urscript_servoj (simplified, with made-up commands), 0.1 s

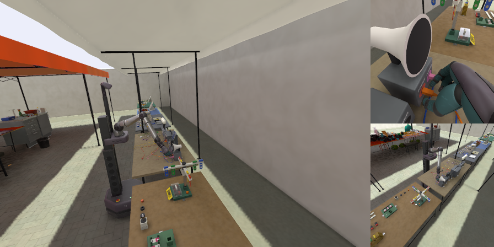R joints 19 69 -23 80 16 -10 65, 621 -400 54, 56 1 -83, 2 -100 0, 16, tips 16 25 124, 15 69 125, 7 44 71, -10 41 61, -21 39 56. Torso joints 752. Base. Camera 327 -2023 882, 28 92 -27, 95 -30 -5
servoj([0.3266, 1.2051, -0.4060, 1.3891, 0.2801, -0.1777, 1.1330])
rq_move(213)
set_thumb([0.016, 0.025, 0.124])
set_index([0.015, 0.069, 0.125])
set_middle([0.007, 0.044, 0.071])
set_ring([-0.010, 0.041, 0.061])
set_little([-0.021, 0.039, 0.056])
set_torso([0.752])
set_base([0.000, 0.000, 0.0000])

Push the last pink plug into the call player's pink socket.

servoj([0.3445, 1.1411, -0.3808, 1.4581, 0.2452, -0.1975, 1.1184])
rq_move(215)
set_thumb([0.015, 0.026, 0.124])
set_index([0.015, 0.068, 0.125])
set_middle([0.006, 0.044, 0.073])
set_ring([-0.010, 0.041, 0.063])
set_little([-0.022, 0.039, 0.058])
set_base([0.000, 0.000, 0.0001])
